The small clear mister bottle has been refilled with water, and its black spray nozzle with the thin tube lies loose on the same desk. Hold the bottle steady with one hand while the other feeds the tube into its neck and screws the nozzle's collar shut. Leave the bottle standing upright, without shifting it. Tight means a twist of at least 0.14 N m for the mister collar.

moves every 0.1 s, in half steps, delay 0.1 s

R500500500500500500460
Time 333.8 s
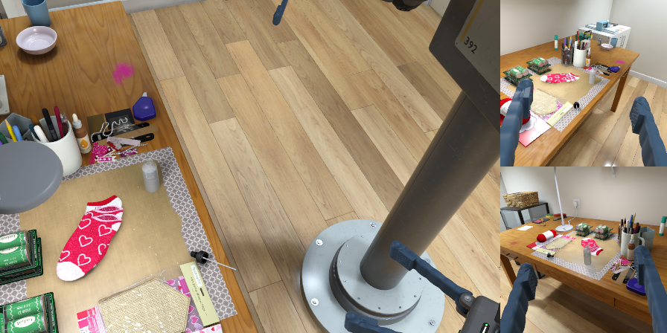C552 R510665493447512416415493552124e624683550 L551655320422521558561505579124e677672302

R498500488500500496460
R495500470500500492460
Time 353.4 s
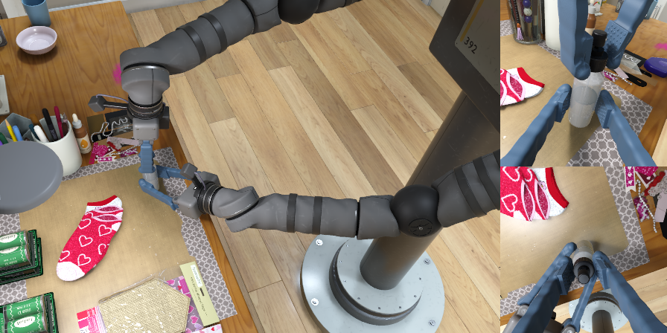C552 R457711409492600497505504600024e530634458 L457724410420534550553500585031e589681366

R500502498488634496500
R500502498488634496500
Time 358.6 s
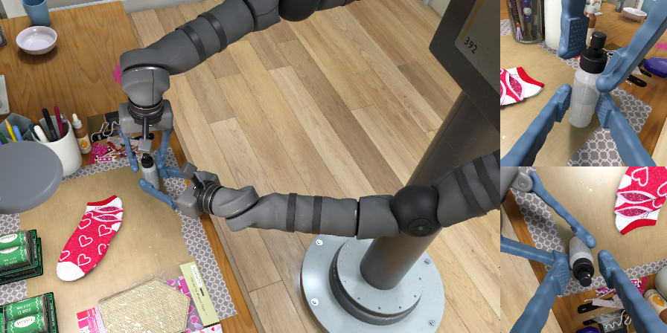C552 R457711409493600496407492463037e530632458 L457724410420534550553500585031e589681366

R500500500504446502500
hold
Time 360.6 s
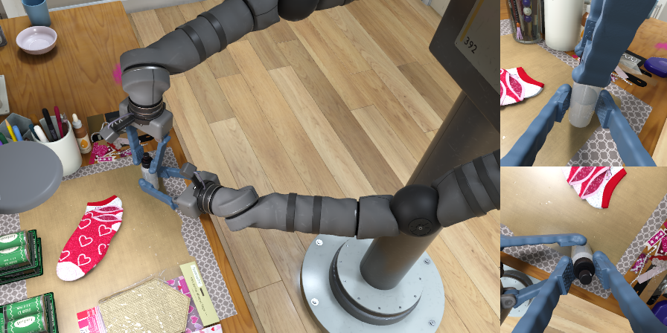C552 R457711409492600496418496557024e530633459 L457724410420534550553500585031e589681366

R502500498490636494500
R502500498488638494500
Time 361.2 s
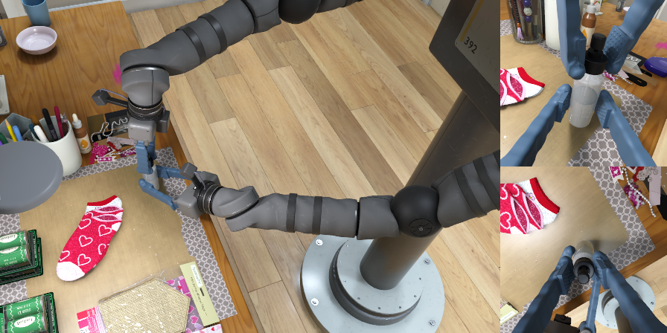C552 R457711409492600497527505596024e531633457 L457724409420534550553500585031e589681366

R500500498486636495500e502512504
R500502496486636495500
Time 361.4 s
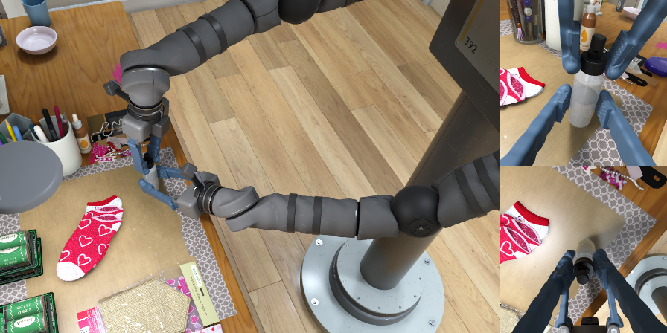C552 R457711409493600497561507579024e531634457 L457724409420534550553500585031e589681366

R498500498486638495500
R498500498488638496500
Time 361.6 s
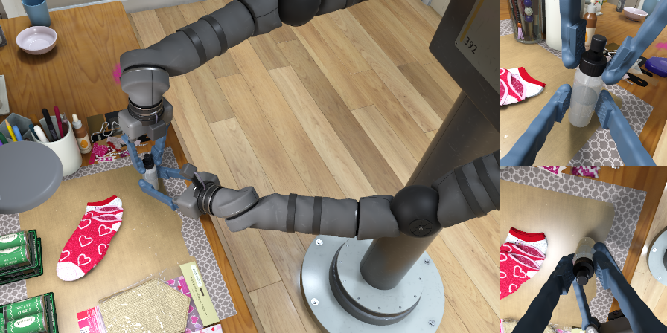C552 R457711409493600497586508550024e531635457 L457724409420534550553500585031e589681366

R498500498490626498500
R498500498490608498500
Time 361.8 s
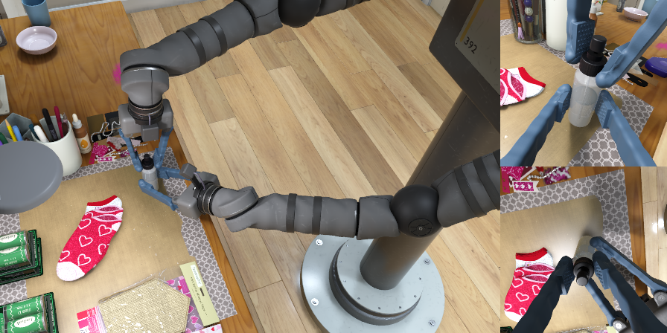C552 R458712409493600497599507515024e531635457 L457724409420534550553500585031e589681366

R498500498492594498500
R496500498492586498500
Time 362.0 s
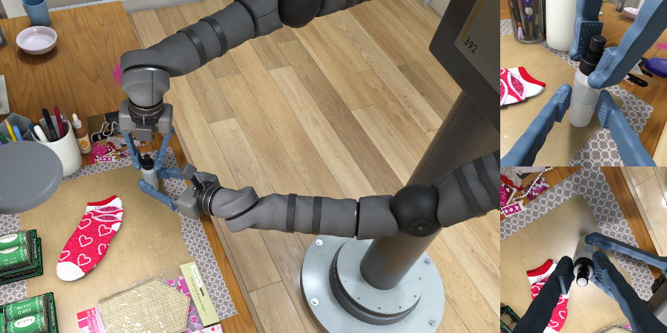C552 R458712409493600497600507494024e531636458 L457724409420534550553500585031e589681366

R496500498492582498500
R498500498494582498500
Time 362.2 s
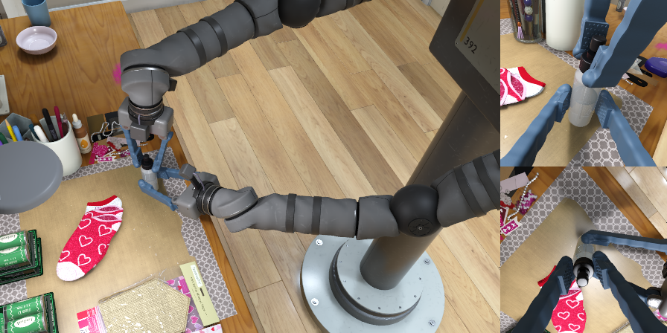C552 R457712409493600496594505466024e531636457 L457724409421535550553499585031e589680366

R498500498494580498500
R498500498494582498500
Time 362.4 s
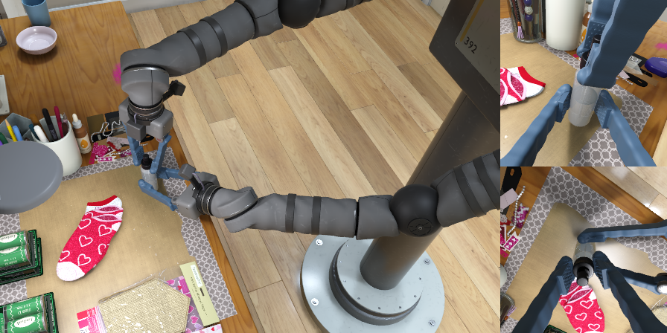C552 R457712409493600497584504446024e531636457 L457724409421535550553499585030e589680366

R498500498494566500500
R498500500496542500500
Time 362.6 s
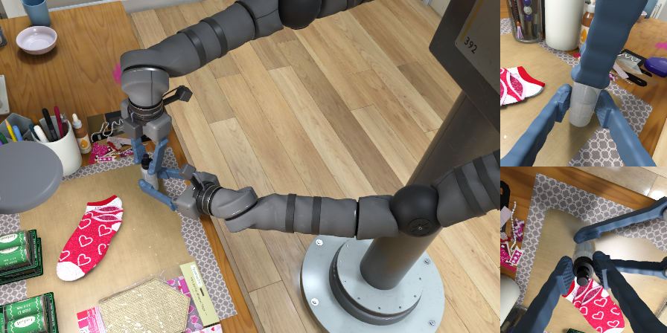C552 R457712409493600497571503430025e531636457 L457724409421535551554500584030e589681366

hold
hold
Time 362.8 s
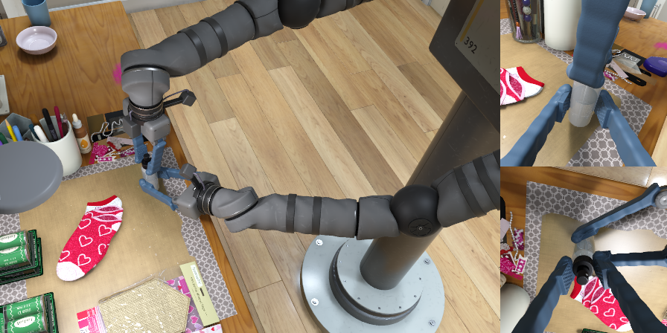C552 R457712409493600496566502425025e531636458 L457724410421534551554500584030e589681366

hold
hold
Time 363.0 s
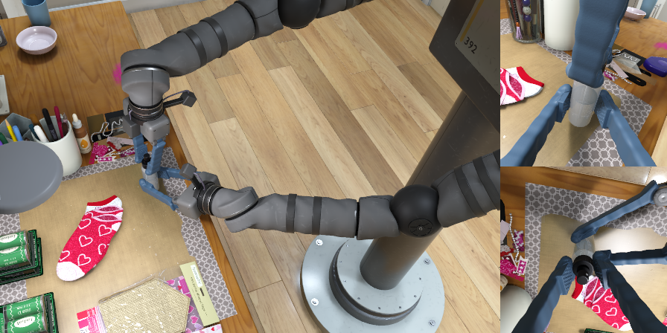C552 R457712409493600496565502424024e531636458 L457724410421534551554500584030e589681366

R498500500500502500516 L500502502500498500524
hold
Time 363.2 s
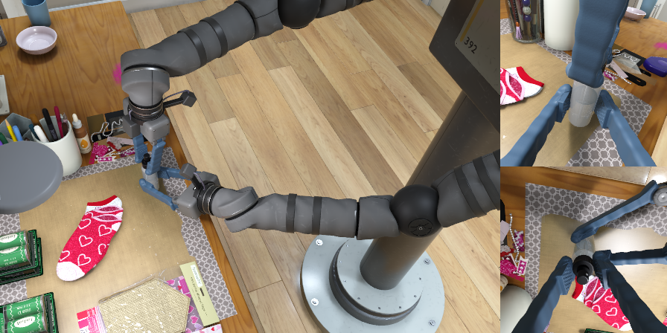C552 R457712409493600496565502424024e531636458 L457724410421534551554500584030e589681366

hold
hold
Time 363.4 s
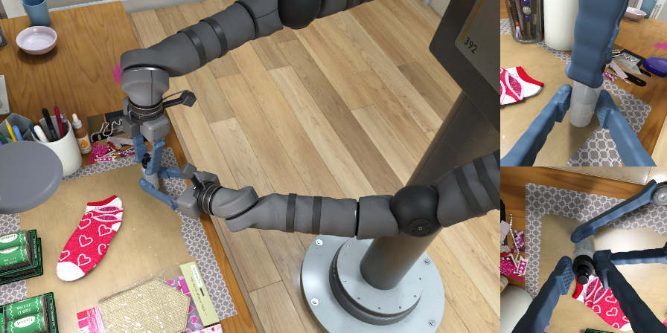C552 R457712409493600496565502424041e531636457 L457724410421535550553499585043e589681366

L498498500
hold
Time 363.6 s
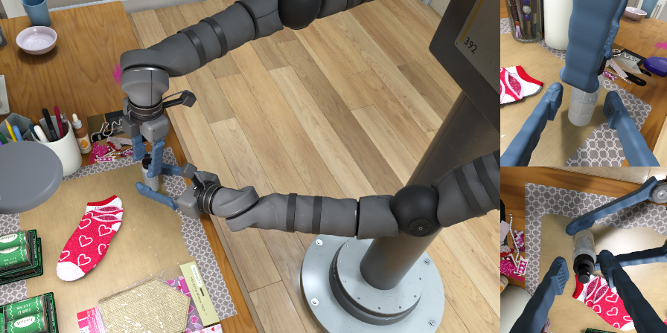C552 R457712409493600496565502424041e531636457 L457724410421534550553500585054e589681366

R500496500 L500496498
R500482500 L510484490
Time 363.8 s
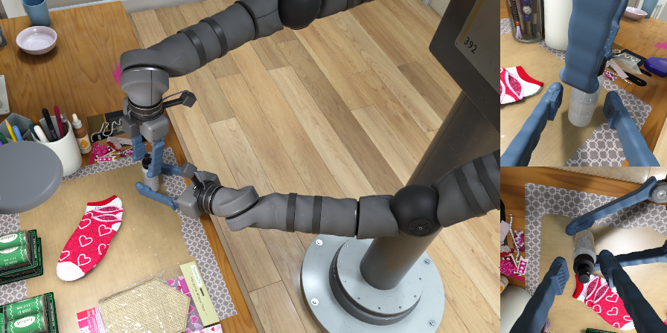C552 R457711409493600496565502424041e531636457 L457724410420534550553500585054e589681366

R500462500 L523472483
R502438500500500502500 L537458475e548536452
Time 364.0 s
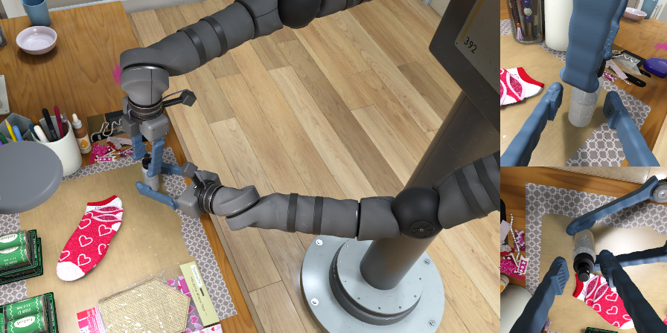C552 R457709409492600496565502424041e531635458 L458722409420534550553500585054e591683364

R504420502498496504500 L547446474
R512410506498488510500 L553436470
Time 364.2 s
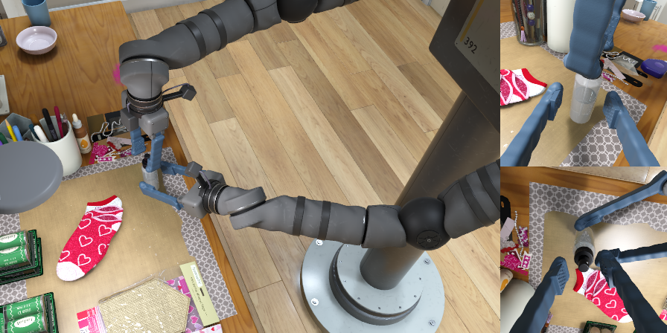C552 R457703409491600496565503424041e529633462 L462718407420535550553500585054e595686360

R518406511495480516500e476488609 L555430468
R526412513495474522500 L555422466
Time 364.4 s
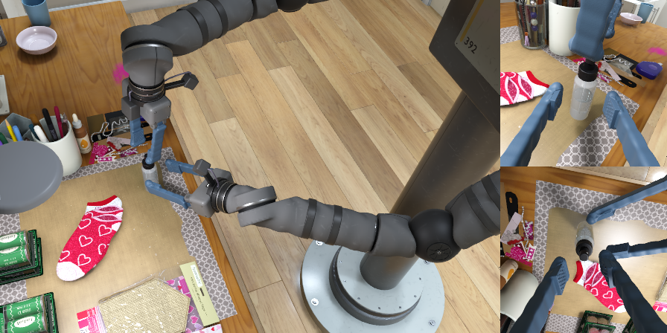C552 R458695410487599495568505427041e527632471 L466713404420535550553500585054e600689355

R531422515493470526500 L551418468
R531430515493470526500 L543428472
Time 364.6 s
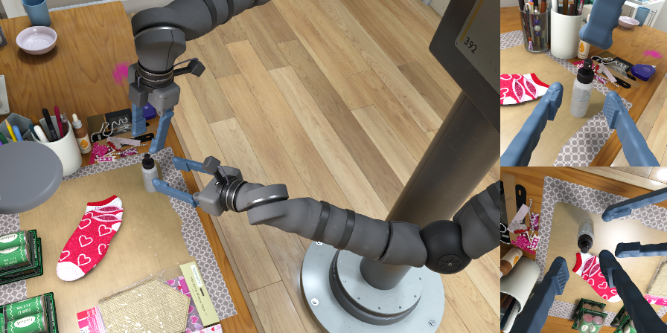C552 R460689411481598492573509433041e526632480 L470706401420535550553500585054e604690351

R530438513495472524500 L533444479
R524452511495476518500 L520468489
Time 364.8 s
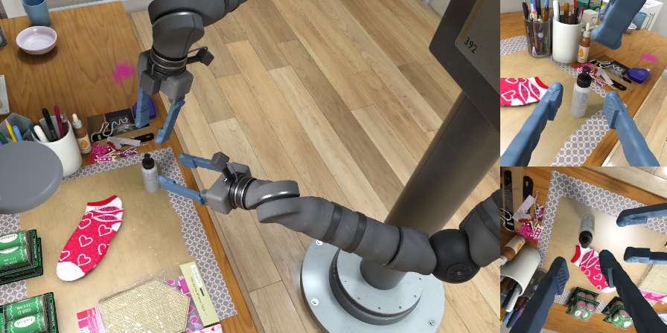C552 R463683412474596489578513439041e525632489 L473701399420535549553500585054e606691347

R518464507497482514500 L510484494
R512480504 L504494498
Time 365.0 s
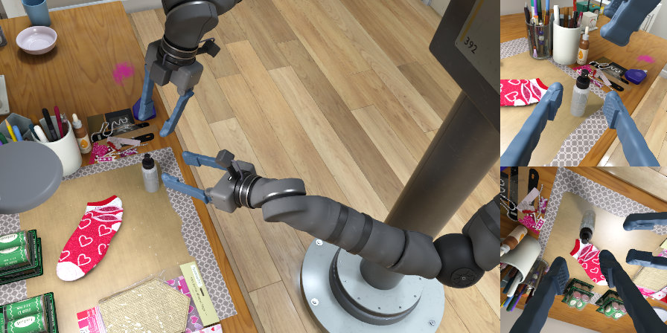C552 R464680413471595486581517443041e526631493 L475699399420535550553500585054e606691346

hold
hold
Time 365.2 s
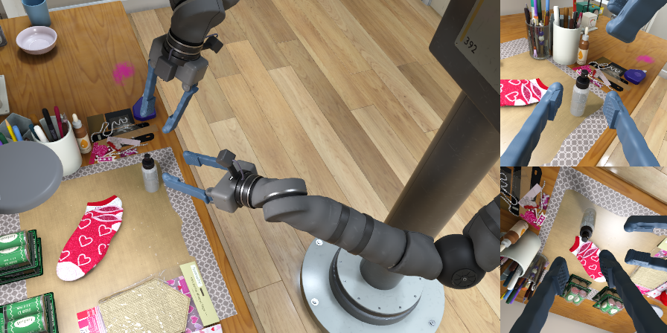C552 R465679413469594485581518445041e526631494 L475699399420535550553500585054e607691346

hold
hold
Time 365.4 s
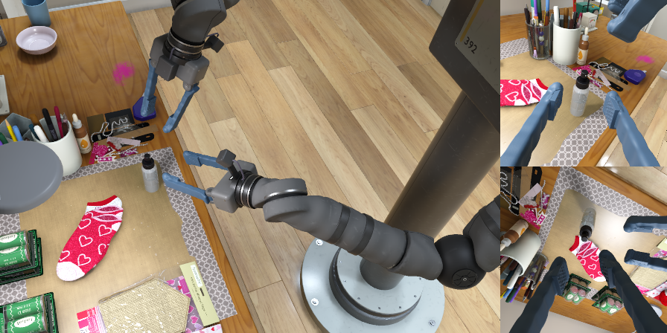C552 R465679413469594485581518445041e526631494 L475699399420535550553500585054e607691346

hold
hold
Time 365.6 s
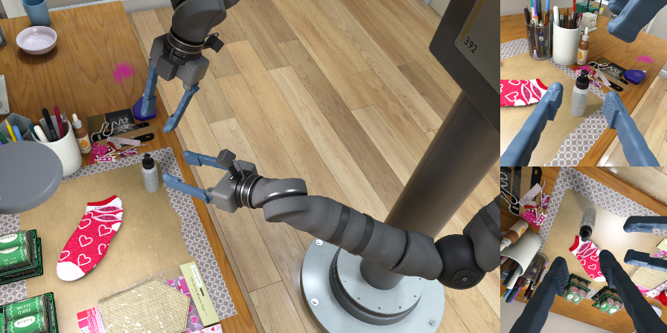C552 R465679413469594485581518445041e526631494 L475699399420534550553500585054e607691346

hold
hold
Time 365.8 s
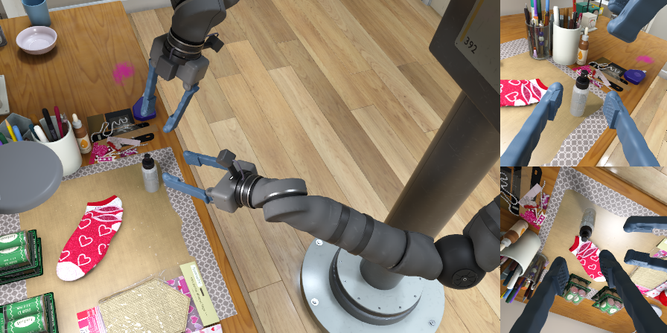C552 R465679413470594485581518445041e526631494 L475699399420534550553500585054e607691346

hold
hold
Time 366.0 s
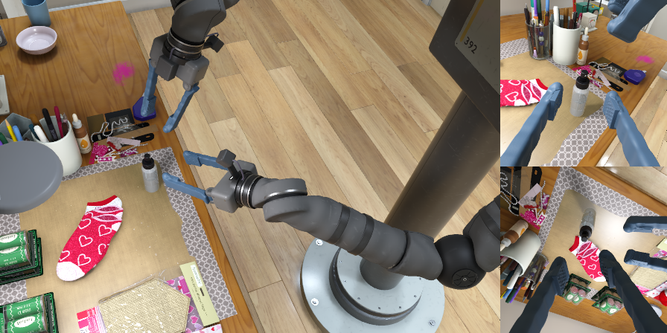C552 R465679413470594485581518445041e526631494 L475699399420534550553500585054e607691346

done
